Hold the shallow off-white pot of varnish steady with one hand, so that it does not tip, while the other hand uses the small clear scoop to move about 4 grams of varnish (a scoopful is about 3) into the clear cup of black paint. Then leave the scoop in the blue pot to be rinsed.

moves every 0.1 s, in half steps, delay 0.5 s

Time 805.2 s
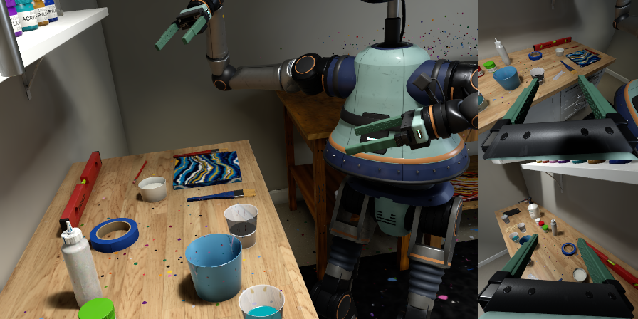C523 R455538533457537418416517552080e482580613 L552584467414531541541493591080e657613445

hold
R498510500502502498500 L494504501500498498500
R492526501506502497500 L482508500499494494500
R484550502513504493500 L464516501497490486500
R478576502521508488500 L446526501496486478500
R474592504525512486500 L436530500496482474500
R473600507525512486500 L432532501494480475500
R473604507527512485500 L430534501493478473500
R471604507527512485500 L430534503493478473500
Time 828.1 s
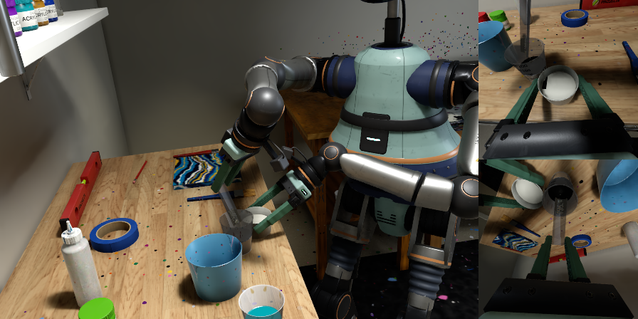C523 R481604467457582538433498426025e513559515 L496633476417553482479500598074e607615453

R503472512498494496500
R506478525495486492500e452454547
R512492537493480489500e438446566
R514498545493478487500e441450574
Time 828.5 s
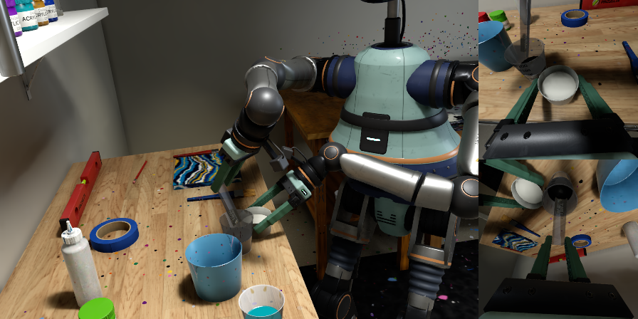C523 R481604467457582538433498426025e513559515 L496633476417553482479500598074e607615453

R517512551491474485500e443458580
R517530557490472481500e442470588
R512554545492480481500e450498567
R504578522493490485500
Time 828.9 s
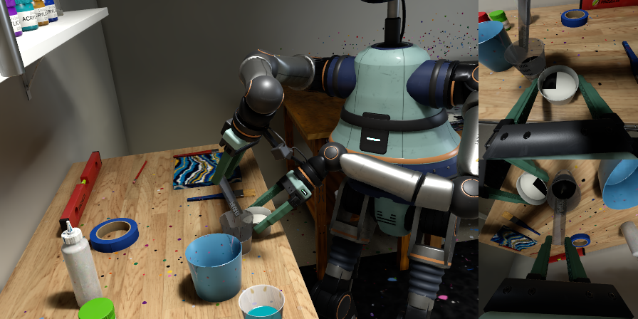C523 R482600470457584532439499421025e503550524 L496633475417553482479500598074e607615453

R502586504493498485500
R504580500492500479500
R506558499490500475500
R506534497488500475500
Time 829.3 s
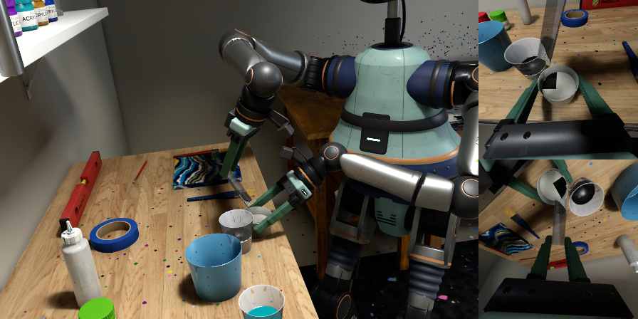C523 R485604482463591517455499411025e491544541 L496633476417553482479500598074e607615453

R504516498492500483500
R502506498497500492500
R494498503485500467500
R485488507467500425500
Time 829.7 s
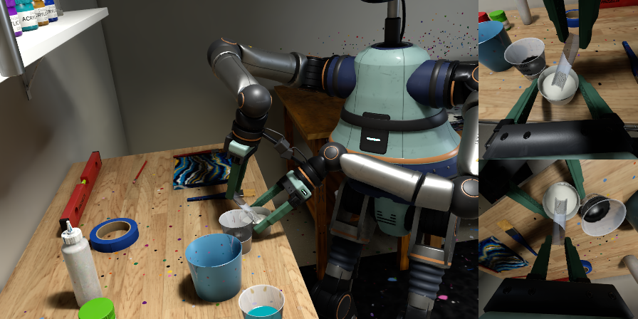C523 R486623483478597510457499410025e485553546 L496633476417553482479500598074e607615453

R477486512457500410500
R482488506460500419500
R490486501475500450500
R492484501493502487500
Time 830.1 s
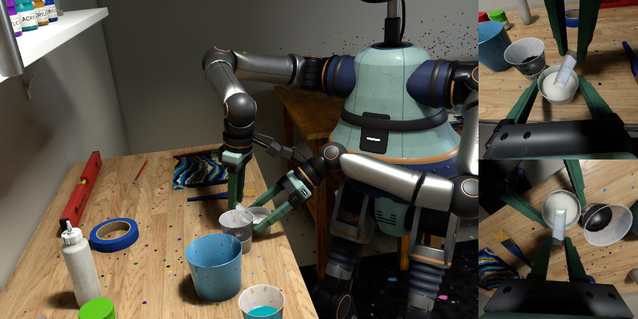C523 R487625482489599505457500410025e481557552 L496633475417553482479500598074e607615453

R489480487505510506500
R477482468509524511500
R465484453509534515500
R461484449512538521500
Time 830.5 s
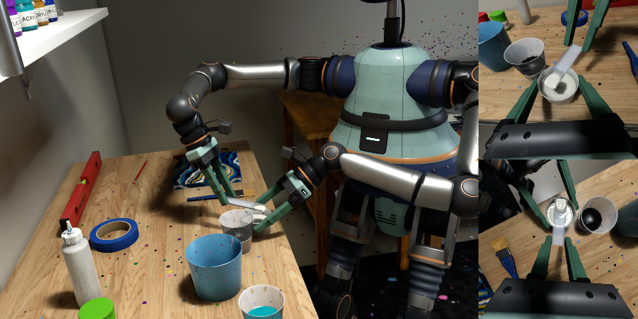C523 R483623484547586477456500410025e474571567 L496633475417553482479500598074e607615453

R474474458525528534500
R492462477541514550500
R506458483550504560500e568422395
R515462485554500563500e591436381
